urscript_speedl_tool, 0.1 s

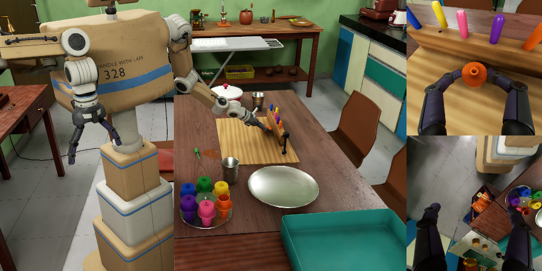R -321 521 883, 0 100 0, 74 0 68, 126, tips 0 -74 146, 0 74 147. L 306 850 1634, 74 61 29, 37 0 -93, 44, tips 0 31 146, 0 -30 146. Base. Camera 882, -1 48 88, 100 2 0

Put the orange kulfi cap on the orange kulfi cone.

speedl(in_tool([0.000, 0.000, 0.000, 0.00, 0.00, 0.00]), a=5) # right
rq_move(0) # right
set_thumb([0.000, 0.000, 0.000]) # right
set_index([0.000, 0.000, 0.000]) # right
speedl(in_tool([0.168, 0.005, -0.131, 0.00, 0.00, 0.00]), a=5) # left
rq_move(195) # left
set_thumb([0.000, 0.000, 0.000]) # left
set_index([0.000, 0.000, 0.000]) # left
set_base([0.000, 0.000, 0.00])
